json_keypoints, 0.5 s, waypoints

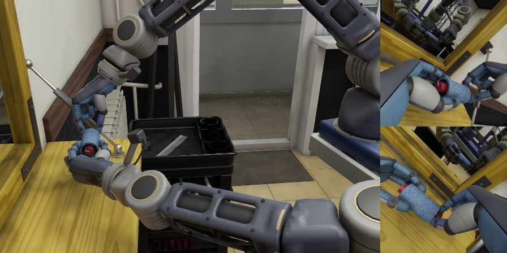R 844 -235 124, 3 19 -98, 99 -15 0, 4, tips 13 29 104, 13 52 105, 5 38 53, -8 36 47. L 853 -179 116, -14 -99 2, -99 14 7, 29, tips 13 -18 105, 18 -60 106, 3 -60 105, -10 -53 102. Camera 876 499 457, -29 -86 -42, -95 32 0
{"right": {"points": [840.6, -256.8, 241.9, 832.6, -232.8, 124.0, 855.8, -236.4, 124.0], "thumb": [12.7, 29.0, 104.2], "index": [12.8, 52.4, 105.2], "middle": [5.4, 37.8, 52.9], "ring": [-8.4, 35.8, 47.1]}, "left": {"points": [869.8, -59.8, 113.2, 828.9, -175.1, 117.9, 877.0, -182.0, 114.4], "thumb": [12.6, -18.3, 104.6], "index": [17.5, -59.5, 105.8], "middle": [2.8, -59.7, 105.4], "ring": [-10.3, -53.4, 102.2]}}

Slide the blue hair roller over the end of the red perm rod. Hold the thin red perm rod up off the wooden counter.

{"right": {"points": [840.6, -256.7, 241.9, 834.4, -232.9, 124.0, 854.1, -236.0, 124.1], "thumb": [13.1, 37.5, 101.8], "index": [13.7, 44.1, 103.1], "middle": [5.4, 37.8, 52.8], "ring": [-8.4, 35.8, 47.0]}, "left": {"points": [869.9, -61.5, 113.0, 836.3, -177.8, 117.2, 869.8, -182.6, 114.8], "thumb": [12.6, -23.3, 103.6], "index": [17.5, -55.5, 104.8], "middle": [2.8, -57.7, 104.4], "ring": [-10.4, -53.3, 102.2]}}
